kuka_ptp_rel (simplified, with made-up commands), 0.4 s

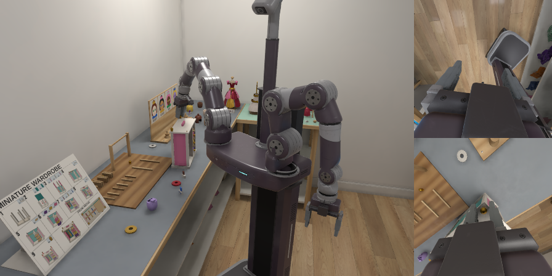R joints 108 34 17 73 10 42 -34, -84 -700 244, 4 -26 -97, -99 -14 0, 28. L joints 95 -15 73 113 0 9 -76, 43 374 107, 0 0 -100, 33 -94 1, 94. Torso joints 764. Base. Camera 989 863 867, -59 -71 -38, -77 64 -1

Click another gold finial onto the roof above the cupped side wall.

R: PTP_REL {A1 -1.82, A2 -2.60, A3 -1.57, A4 0.17, A5 -0.96, A6 3.71, A7 1.23}
L: PTP_REL {A1 -0.03, A2 -0.08, A3 -0.02, A4 0.09, A5 -0.01, A6 -0.01, A7 0.05}
